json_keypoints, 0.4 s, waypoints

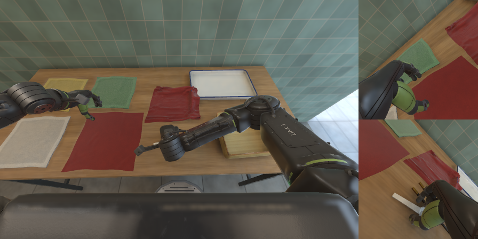R 335 57 22, 1 0 -100, 98 19 1, 19, tips 15 23 125, 15 70 125, 6 44 74, -10 40 66, -21 39 60. L 421 356 140, 0 0 -100, -100 0 0, 55, tips 15 -12 124, 24 -82 125, 7 -82 125, -10 -40 66, -21 -39 60. Base. Head 0 57. Camera 92 3 586, 54 0 -84, 0 -100 0
{"right": {"points": [332.8, 57.5, 141.8, 315.3, 53.7, 21.6, 353.7, 61.0, 22.1], "thumb": [14.9, 22.9, 124.8], "index": [15.1, 70.4, 125.4], "middle": [6.2, 43.5, 74.1], "ring": [-9.7, 40.2, 66.1], "little": [-21.3, 39.0, 60.0]}, "left": {"points": [421.3, 355.8, 260.1, 383.9, 355.7, 140.0, 458.9, 355.7, 140.1], "thumb": [15.0, -11.8, 124.2], "index": [23.7, -81.6, 125.3], "middle": [6.7, -81.9, 125.1], "ring": [-9.7, -40.3, 65.7], "little": [-21.4, -38.6, 59.8]}, "base": [0.0, 0.0, 0.000], "head": [-0.002, 0.999]}

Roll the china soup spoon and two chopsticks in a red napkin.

{"right": {"points": [332.8, 58.3, 132.6, 315.5, 54.5, 12.3, 353.7, 61.8, 12.9], "thumb": [14.7, 23.1, 124.8], "index": [15.0, 69.9, 125.4], "middle": [6.1, 43.7, 74.9], "ring": [-9.7, 40.3, 66.8], "little": [-21.0, 38.4, 59.6]}, "left": {"points": [421.3, 355.9, 259.9, 384.1, 355.8, 139.8, 458.6, 355.8, 139.9], "thumb": [15.1, -12.1, 124.2], "index": [23.6, -81.3, 125.3], "ring": [-9.8, -40.3, 65.5], "little": [-21.2, -38.6, 59.8]}, "base": [0.1, -0.1, 0.000]}
